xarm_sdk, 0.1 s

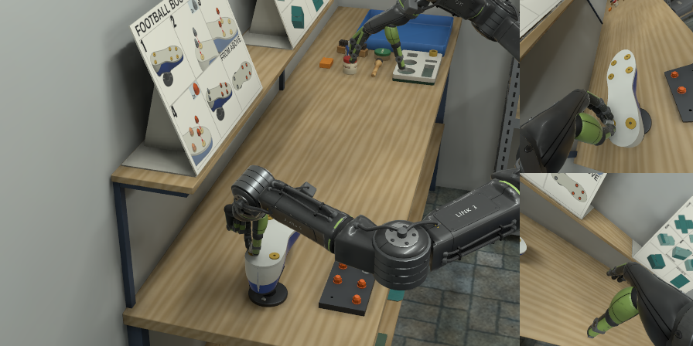R 468 -213 361, 0 0 -100, 100 0 0, 96, tips 15 -12 123, 21 106 124, 4 106 125, -13 107 122, -28 104 102. L 559 305 143, 0 1 -100, -53 85 1, 8, tips 17 -35 124, 23 -58 124, 6 -59 125, -9 -41 58, -21 -40 53. Base. Camera 21 1531 1074, 34 -80 -49, -92 -39 0
right.set_servo_cartesian([468.0, -212.8, 361.2, -180.0, 0.0, 90.0])
right.set_gripper_position(850)
right.move_thumb(14.9, -12.0, 123.1)
right.move_index(21.1, 105.6, 124.2)
right.move_middle(3.9, 106.3, 125.3)
right.move_ring(-12.5, 106.7, 121.6)
right.move_little(-28.1, 104.4, 102.2)
left.set_servo_cartesian([559.1, 305.1, 143.0, 179.4, 0.4, -147.8])
left.set_gripper_position(69)
left.move_thumb(17.1, -35.2, 124.2)
left.move_index(23.4, -57.6, 124.3)
left.move_middle(6.0, -58.6, 124.8)
left.move_ring(-9.4, -40.8, 57.5)
left.move_little(-21.0, -40.3, 52.6)
base.move(0.0, 0.0, 0.0)

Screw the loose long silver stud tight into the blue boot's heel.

right.set_servo_cartesian([468.6, -212.8, 361.0, -179.9, -0.1, 90.0])
left.set_servo_cartesian([560.0, 305.5, 141.7, 179.5, -0.1, -172.3])
left.set_gripper_position(0)
left.move_thumb(14.3, -48.7, 119.8)
left.move_index(23.0, -53.6, 122.6)
left.move_middle(5.5, -53.1, 122.6)
left.move_ring(-9.5, -41.1, 56.7)
left.move_little(-20.8, -40.4, 51.2)
base.move(0.1, 0.0, 0.0)
